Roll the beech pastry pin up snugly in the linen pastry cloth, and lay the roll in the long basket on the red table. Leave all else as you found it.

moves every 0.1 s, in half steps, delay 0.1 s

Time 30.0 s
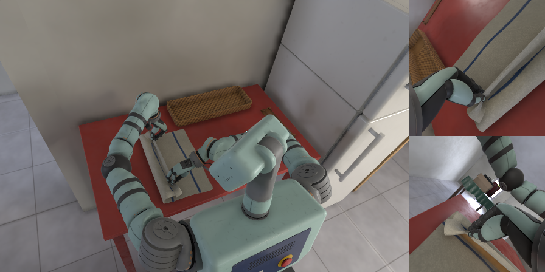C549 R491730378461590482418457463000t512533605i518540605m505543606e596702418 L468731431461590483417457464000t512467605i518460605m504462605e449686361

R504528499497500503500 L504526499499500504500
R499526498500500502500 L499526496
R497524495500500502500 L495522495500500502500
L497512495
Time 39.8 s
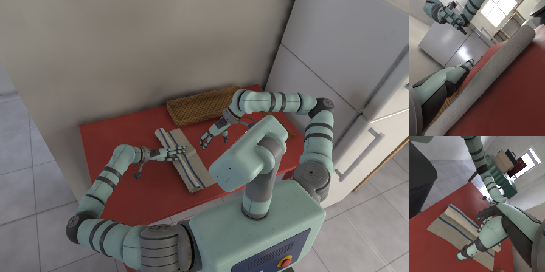C549 R527699404500600499409499460080t513493604i518585605m503586605e620661420 L483737407543588520420547464025t547413562i523380581m504371586e427710321

hold
L502498499
hold
L495500495500498500500
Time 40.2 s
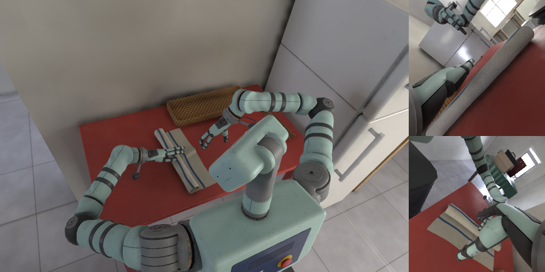C549 R527699404500600499409499460080t513493604i518585605m503586605e620661420 L483737406542588520419547464025t547413562i523380581m504371586e427710321

L478502488500490500500
L469510484500484500500
L477524486500486500500
L490532491
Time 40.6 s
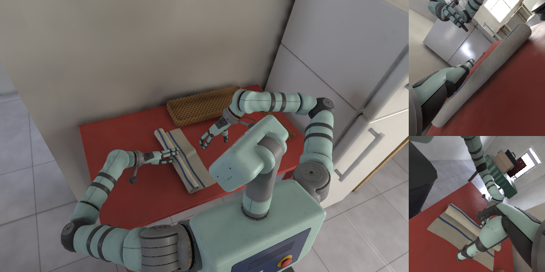C549 R527699404500600499409499460080t513493604i518585605m503586605e620661420 L477741404541588523423547456025t547413562i523380581m504371586e426711315

L497528497500498500500
L510520502
L530508514
L550502523i500501502m500501501
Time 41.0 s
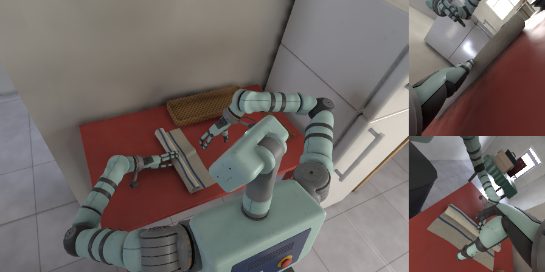C549 R527699404500600499409499460080t513493604i518585605m503586605e620661420 L480745405541588524424548456027t547413562i523377578m504369583e428714316

L564500531i500503504m500502503
L570498532i500504505m500503503
L572496533i500505506e524500552
L572496533t500501502i500502502e527498555
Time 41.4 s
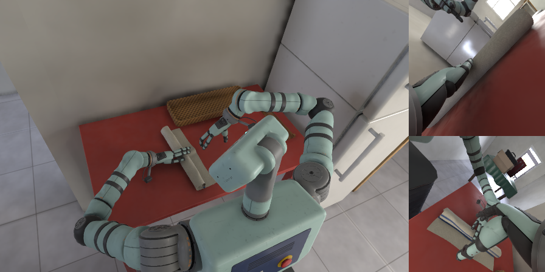C549 R527699404500600499409499460080t513493604i518585605m503586605e620661420 L494745412542588523424548455022t545411560i522380582m503372587e433715326

L572496533t501502503i500500499m500499499e532500554
L572496533t502502504i500499498e534502552
L572498533e538502551
L572502533t503503503e543502550
